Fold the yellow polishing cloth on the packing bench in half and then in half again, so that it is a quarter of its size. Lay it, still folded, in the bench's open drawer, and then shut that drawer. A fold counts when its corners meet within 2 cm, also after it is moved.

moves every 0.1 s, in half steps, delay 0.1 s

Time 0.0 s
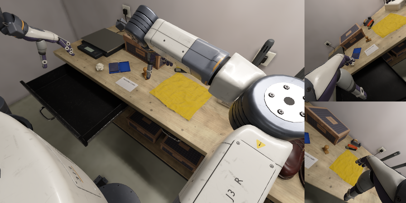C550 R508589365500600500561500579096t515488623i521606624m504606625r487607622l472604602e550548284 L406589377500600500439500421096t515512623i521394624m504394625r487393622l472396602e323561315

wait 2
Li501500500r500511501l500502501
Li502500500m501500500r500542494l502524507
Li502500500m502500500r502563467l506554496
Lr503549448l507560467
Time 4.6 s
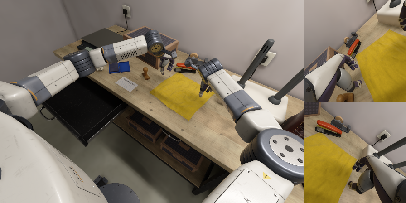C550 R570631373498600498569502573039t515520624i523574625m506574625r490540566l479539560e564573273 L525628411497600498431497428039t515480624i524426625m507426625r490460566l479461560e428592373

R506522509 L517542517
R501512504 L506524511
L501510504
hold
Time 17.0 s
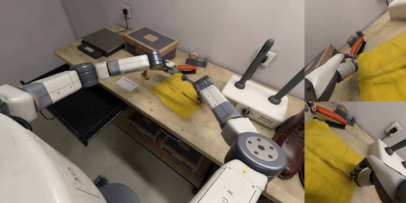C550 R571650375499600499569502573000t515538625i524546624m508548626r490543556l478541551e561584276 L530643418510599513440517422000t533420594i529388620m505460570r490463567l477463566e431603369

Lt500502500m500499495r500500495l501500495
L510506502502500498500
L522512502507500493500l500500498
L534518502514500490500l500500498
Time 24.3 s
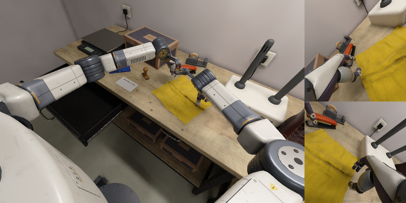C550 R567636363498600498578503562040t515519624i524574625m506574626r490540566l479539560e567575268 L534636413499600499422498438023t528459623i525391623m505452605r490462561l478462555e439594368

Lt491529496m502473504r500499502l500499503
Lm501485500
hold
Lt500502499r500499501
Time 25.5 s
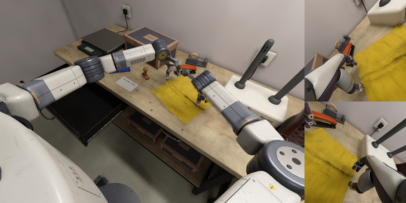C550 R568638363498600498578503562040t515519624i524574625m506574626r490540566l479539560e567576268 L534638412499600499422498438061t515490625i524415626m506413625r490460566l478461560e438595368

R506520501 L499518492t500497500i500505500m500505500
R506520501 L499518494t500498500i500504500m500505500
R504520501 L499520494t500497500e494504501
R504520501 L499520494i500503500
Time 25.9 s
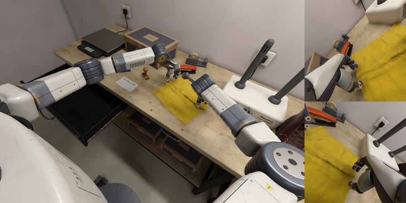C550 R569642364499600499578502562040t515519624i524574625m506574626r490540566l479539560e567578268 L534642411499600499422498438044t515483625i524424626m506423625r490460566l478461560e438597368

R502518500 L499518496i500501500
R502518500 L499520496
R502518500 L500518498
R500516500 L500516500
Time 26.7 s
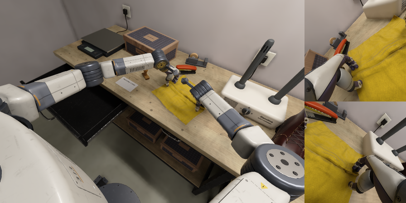C550 R569649364499600500578501562040t515519624i524574625m506574626r490540566l479539560e567582268 L534649410499600499422498438040t515481625i524427626m506426625r490460566l478461560e437600368

R500506502 L500506500
R500506500 L500506500
R500506500 L500506500
R500506500 L500506500
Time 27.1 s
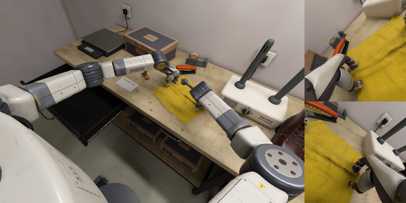C550 R569650364499600500578500562040t515519624i524574625m506574626r490540566l479539560e566583268 L534650410499600499422498438040t515481625i524427626m506426625r490460566l478461560e437601367

R500508500 L500508500i500499500
R500510500 L500510500
R500512500 L500512500
R500514500 L500514500i500499500
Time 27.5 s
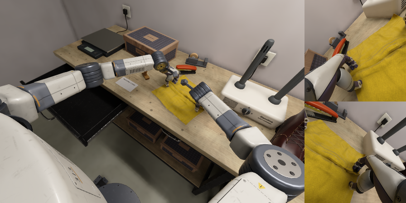C550 R569651364500600501578500562039t515519624i524574625m506574625r490540566l479539560e566583268 L534650410499600499422499438040t515481625i524426625m506426625r490460566l478461560e437601367

hold
hold
R500514500498500502500t501505500i500496500m500495500 Lt500494500i500504500m500505500
L500516500498502502500
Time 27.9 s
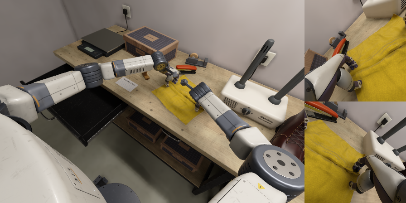C550 R569651364500600501578500562039t515520624i524574625m506574625r490540566l479539560e566583268 L534651410500600500422500438039t515481625i523426625m506426625r490460566l478461560e437601367

Ri500496500 Li500504500m500505500
Rt500505500i500496500m500496500 Lt500494500i500504500m500505500
Rt500505500m500496500 Li500504500m500505500
Rt500505500i500496501m500496501 Lt500494499i500504500m500505500
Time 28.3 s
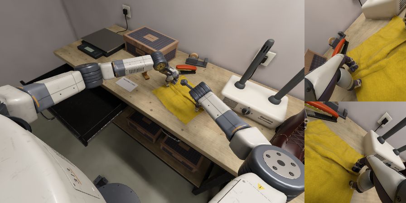C550 R569651364499600500578501562031t514522625i524568625m506568625r490540566l479539560e566583269 L534650409500600499421499438030t515477625i523431625m506433625r490460566l478461560e437601367

Rt501506500i500496501m500496501 Lt501492499i500504500m500505500
Rt501507500i500495500m500495500 Li500504500m500505500
R502514500t500506500i500494500m500495500 L499516504i500504500m500505500
Rt500506500i500494500m500495500 Lt500496500i500504500m500505500
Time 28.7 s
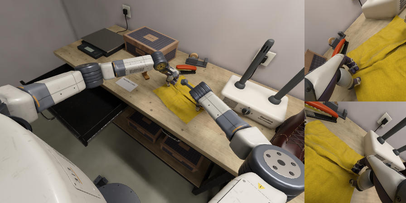C550 R569650364499600500578500562020t515527625i524563626m506562625r490540566l479539560e566583269 L534651409500600499421499438018t515471624i523436625m506440625r490460566l478461560e437601367

Rt500507500i500494500m500495500 Lt500496500i500504500m500505500
Rt500507500i500494500m500495500 Lt500495500i500503500m500505500
Rt500508499i500494500m500495500 Lt500495500i501504500m500505500
Rt500510499i499493500m500495500 Lt500494500m500505500
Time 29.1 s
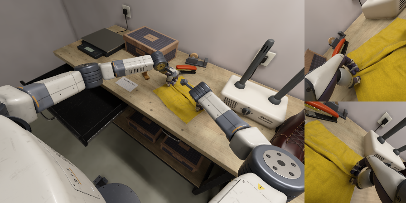C550 R569650364499600500578501562010t515531626i524555626m506556626r490540566l479539560e566583269 L533651409500600499421499438010t515468625i523441625m506446625r490460566l478461560e437601367

Rt500510499i499493499m500495500 Lt500493499i500504500m500505500
Rt501509499i500494499m500494500 Lt500492499i500504500m500505500
Rt501509499i500496499m500494500 Lt500491499i500504500m500504500
Rt501508498i499498499m500498499 Li500504500
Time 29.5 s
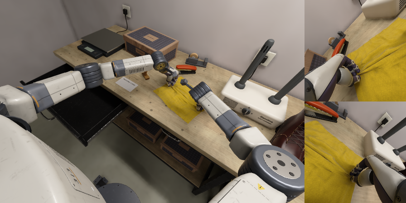C550 R569650364499600500578501562000t514537626i524549625m506551626r490540566l479539560e566583269 L533650409499600499421499438001t515465625i524446625m506451626r490460566l478461560e437601367

Rt501515495i498495498m499495497r500500498l500500498 Lt500492499i500504500
Rt502522492i497492497m499492495r500500497l501500497 Lt500496499i500505500
Rt503524491i497491496m499490494r500500497 Li499505499
Rm499490495r500500497l501501497 Lt500488497i498503499m500505498
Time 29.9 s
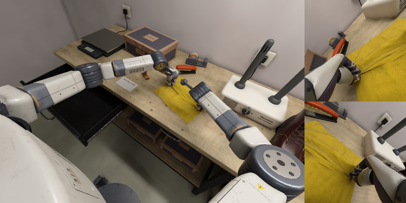C550 R569650364499600500578500562000t514537626i524547625m506550626r490540564l479539558e566583269 L534650409499600499421499438000t516464626i525450626m506452626r490460566l478461560e437601367

Rr500500497 Lt501481494i498505498m499507496r500500497l501500497
Rr500500497l500500498 Lt501476491i497507496m498510494
Rr500500497l500500498 Lt501476491r500500497
Rl500500498 Lm498509495r500500497l501500497
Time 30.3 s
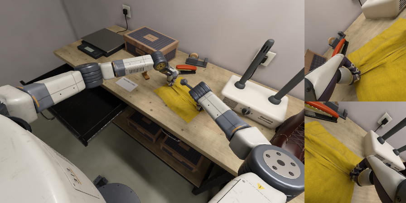C550 R569650364499600500578500562000t514538625i524548625m505549626r490540560l479540555e566583269 L534650409500600499421499438000t516463626i523452625m508453626r490460563l479461557e437601367

Rr500501497l500501498
R506508501t503521493i497492497m501492496l500501498 L501512504t501479493m497508496r500500497l500500498
R506494501t503519493i497493497m501493496 L501496504500498500500t501480494i499505498m497507496r500499497l500500498
R506472503t502518494i497493497r499501499l500501499 L501474504t501481494i500504498l500499498
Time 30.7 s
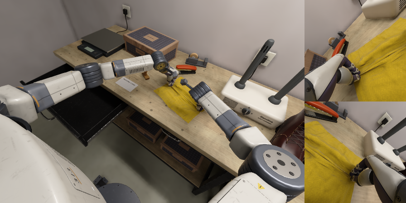C550 R569650364499600500578501562000t514538626i524548625m506550626r490541557l479541552e566583269 L534650409499600499421499438000t515463626i522452625m506453626r490460560l479461554e437601367

R502448502t502517494i497494497m499493496 L499448504t501482494r500499498l500499498
R498436500t502516495m499493497r500501499 L498436500502498500500t501484494i499504498m501505497
R498444498498500498500i498493498r500502499 L498446498r499499499l500499499
R500462500m500494497 L500462498t501484495r499499499l500499499
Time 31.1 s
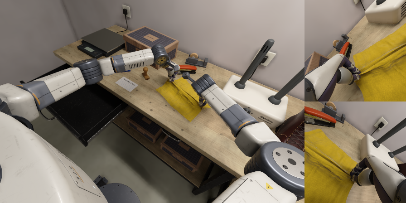C550 R569640364499600500578501562000t514539625i524549625m506550626r490542556l478542551e567578268 L534640409499600500422499437000t515462626i523452625m506453625r490459557l479460552e436598369

Rt502515495 L502486502500500500500
R502498502 Lt501484495r500499499l500499499
R500500500 L500500500
Lr500499499
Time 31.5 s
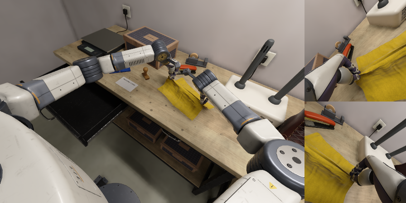C550 R569637364500600499578501562000t515539626i525549625m506550626r490543556l478542551e567576268 L534637410499600500422499437000t515462626i523452625m507453625r490458556l478458551e436596369

hold
Lt501485495
hold
Li500502499
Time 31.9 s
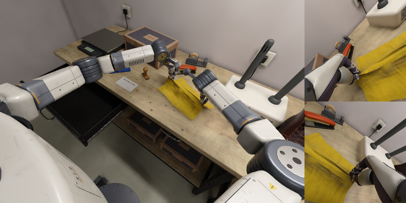C550 R569637364500600499578501562000t515539626i525549625m506550626r490543556l478542551e567576268 L534637409499600500422500437000t515462626i523452625m507453625r490457555l478458551e436596369

L500502502t500490496i500498500m499500498r500500502l500501501
L502504502500502498500t500503498i501488501m500488500r500501504l501503503
L504504503t499513499i501481501m500478501r500502508l501502507
L504504503t499517500i501482500m500483500r500501505l501501507
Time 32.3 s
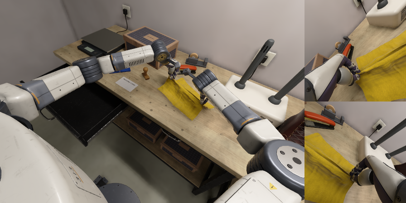C550 R569637364500600499578501562000t515539626i525549625m506550626r490543556l478542551e567576268 L534637410500600500422500438002t516462624i524445626m507446625r490458559l478460553e436596369

L504504503i500487499m500487500
L504504503r500500502
L504504503l500500501
L504504501r500500502
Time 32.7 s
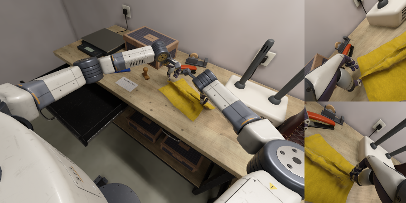C550 R569637364500600499578501562000t515539626i525549625m506550626r490543556l478542551e567576268 L535638410500600500422500438034t515478624i524429625m507429625r490459564l479461559e437596369

L504504501
L504504503r500501501
Lr500501501
hold
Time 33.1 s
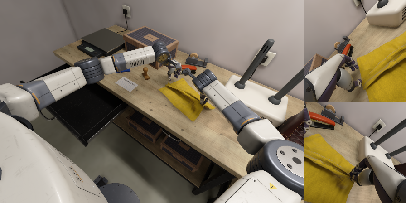C550 R569637364500600499578501562000t515539626i525549625m506550626r490543556l478542551e567576268 L536639411500600500422500438035t515478624i524429625m507428625r490460565l478461559e438596368

L500500500
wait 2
L496504489506500491500
L492506476513498482500e447524515
L486510467518498477500
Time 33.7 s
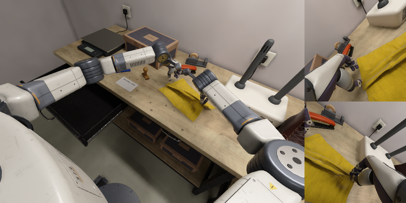C550 R569637364500600499578501562000t515539626i525549625m506550626r490543556l478542551e567576268 L536639410503600502422503438035t515478624i524429625m507428625r490460566l478461559e436598369

L486510463521500473500
L487512459521500473500
L489514459523500472500
L493522468523500472500
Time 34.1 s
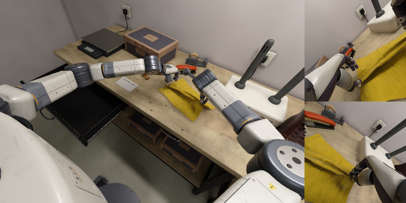C550 R569637364500600499578501562000t515539626i525549625m506550626r490543556l478542551e567576268 L533641403521596516425526439035t515478624i524429625m507428625r490460566l478461559e423606370

L498530479521500473500
L506528491514500480500
L512522502508500489500
L519514509
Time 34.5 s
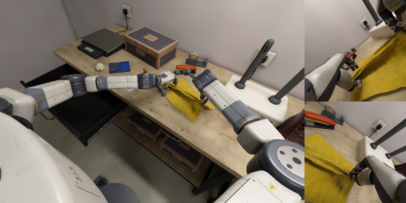C550 R569637364500600499578501562000t515539626i525549625m506550626r490543556l478542551e567576268 L534645399537588530432548445035t515478624i524429625m507428625r490460566l478461559e415617366

L520508514
L519502518
L515500519
L508500522
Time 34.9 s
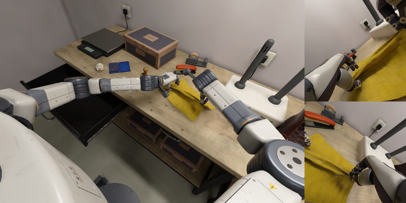C550 R569637364500600499578501562000t515539626i525549625m506550626r490543556l478542551e567576268 L538647402539587531433550445035t515478624i524429625m507428625r490460566l478461559e419618365

L499500526
L493500525
L490500523e492486509
hold
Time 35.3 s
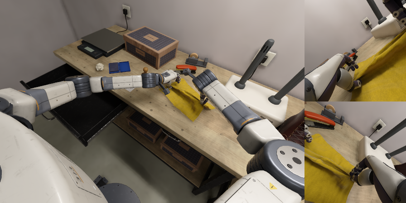C550 R569637364500600499578501562000t515539626i525549625m506550626r490543556l478542551e567576268 L538647406539587531433550445035t515478624i524429625m507428625r490460566l478461559e420617365

hold
L500500498
hold
hold
Lt500495500i500504500m500505500
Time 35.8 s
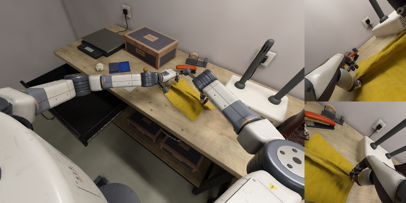C550 R569637364500600499578501562000t515539626i525549625m506550626r490543556l478542551e567576268 L537647408539587531433550445035t515478624i524429625m507428625r490460566l478461559e420615366

L498502498500502500500
L496502497t500495500i500504500m500506500
L496502497t500496500i500504500m500506500
L496502499t500496500i500504500m500506500
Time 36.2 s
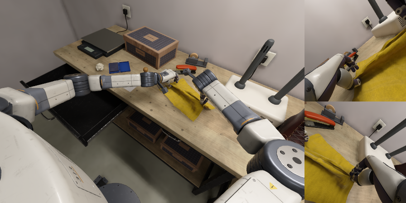C550 R569637364500600499578501562000t515539626i525549625m506550626r490543556l478542551e567576268 L537648408539587531432550446024t515473624i524433625m507434626r490460566l478461559e419615366

L496502499t500496500i500504500m500506500
L496502497t500496500i500504500m500506500
L496502497t500496500i500504500m500506500
Lt500496500i500505500m500506500
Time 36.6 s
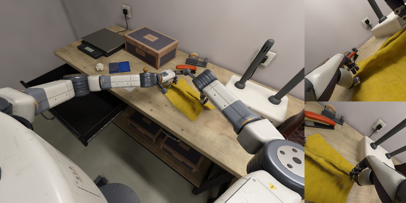C550 R569637364500600499578501562000t515539626i525549625m506550626r490543556l478542551e567576268 L536648407539587531432550446013t515468624i524438625m507442626r490460566l478461559e418616366

L496502499t500496500i500505500m500506499
L496504497t500495500i500505500m500506499
L496504497t500495500i500505500m499506499
L498502498t500493499i500505500m499507499
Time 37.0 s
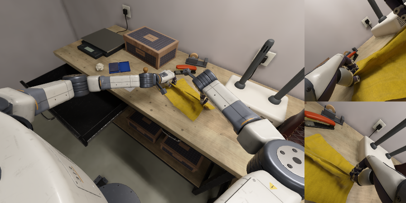C550 R569637364500600499578501562000t515539626i525549625m506550626r490543556l478542551e567576268 L535649407539587531432550446005t515466625i524444625m507447626r490460566l478461559e418616366

L498502498t500496499i500505500m499502499
Li500505499
L498500500t499496499i499504499m500504498
Lt499491497i499502499m500507497
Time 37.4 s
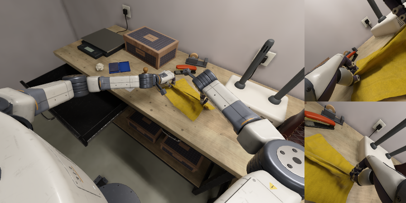C550 R569637364500600499578501562000t515539626i525549625m506550626r490543556l478542551e567576268 L535649406539587531432550446001t516465625i524450625m506447627r490460566l478461559e417617366

Lt500485495i498503498m499510495r500500497l500500498
Lt500481494i498505498m499511495l501500497
Lr500500497
Ri497494498 L502496502500500502500t501486495i498506498m499507496r500500497l501499498
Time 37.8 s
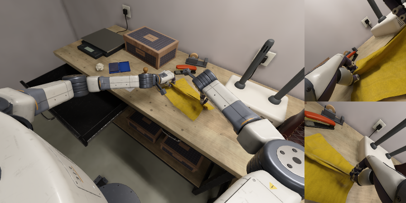C550 R569637364500600499578501562000t515539626i525549625m506550626r490543556l478542551e567576268 L535649406539587531432550446000t516462625i524449625m507450626r490460563l479461557e417617366

L504486503494500509500t500486495r500500497l501500498
L503476505487500518500i499506498m499507497r500500497l500500498
L505468507482500523500t501487496r500500497l500500498
L505464507479500527500l500500498
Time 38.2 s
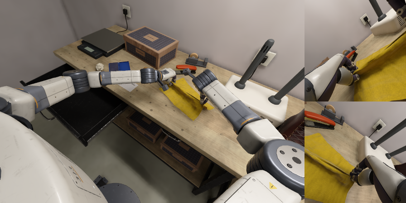C550 R569637364500600499578501562000t514539626i524549625m506550626r490543556l478542551e567576268 L535646407532591525428541443000t516462625i524450626m506450626r490460560l479460554e419612368

L503462509479500529500t500488496r500499498l500499498
L501464506479500527500l500499498
L501470504482500521500i498505498r500499499
L502478502487500516500r499499499l500499499
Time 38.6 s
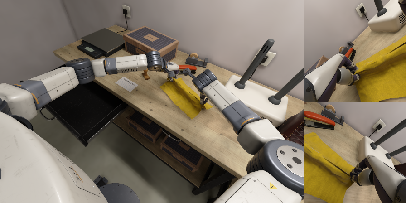C550 R569637364500600499578501562000t514539626i524549625m506550626r490543556l478542551e567576268 L535639408514598511423517439000t516462625i524450625m507451626r490459557l478459552e427600371

L500488502
Lr500499499
Lr500498499
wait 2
R500486498505500497500 L500486500
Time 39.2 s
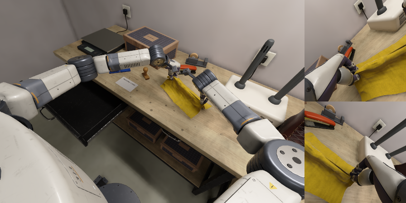C550 R569637364500600499578501562000t514539626i524549625m506550626r490543556l478542551e567576268 L535636408508599507422511438000t516462625i524450626m507451626r490457556l478458551e431596371

R498466498510498492500 L500468500i499505498
R498454498510498488500 L500454500
R498456498510500488500 L500456500
R498472500 L500472500
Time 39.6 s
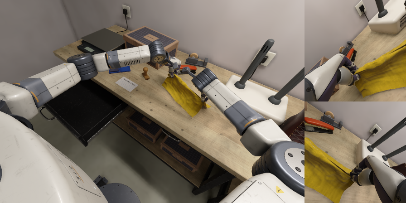C550 R569631364505600504578494563000t514539626i524549625m506550626r490543556l478542551e568573266 L535631408509599507422511438000t516462625i524450625m507451626r490457556l478458551e431594372

R500490500
R500500500500500500500
hold
hold
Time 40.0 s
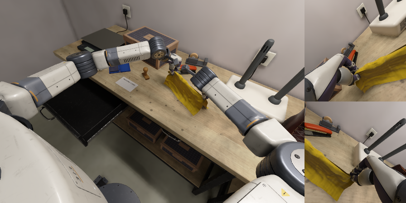C550 R569627364508599507578489562000t514539626i524549625m506550626r490543556l478542551e569572265 L535627408509599507422511438000t516462625i524450625m507451626r490457556l478458551e431592372

hold
hold
hold
R502488500500498500500 L498486500500498500500e499486504
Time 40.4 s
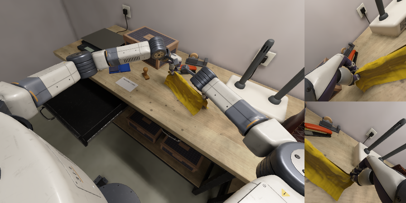C550 R569627364508599507578489562000t514539626i524549625m506550626r490543556l478542551e569572265 L535627408509599507422511438000t516462625i524450625m507451626r490457556l478458551e431592372

R502472502500496498500 L496470499500494500500
R505456507502488498500 L491456494502488498500
R506454511503482496500 L483454491502482498500
R510460514503484496500 L481460491502482498500
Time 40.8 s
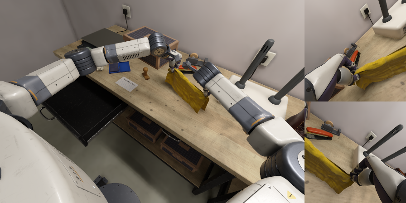C550 R570621365509599508574488567000t514539626i524549625m506550626r490543556l478542551e569569264 L534621407509599508426512434000t516462625i524450625m507451626r490457556l478458551e430589373

R507472516500488498500 L483470493500486498500
R506486509500492498500 L491486496
R501496504 L496496499500498500500
L500500500
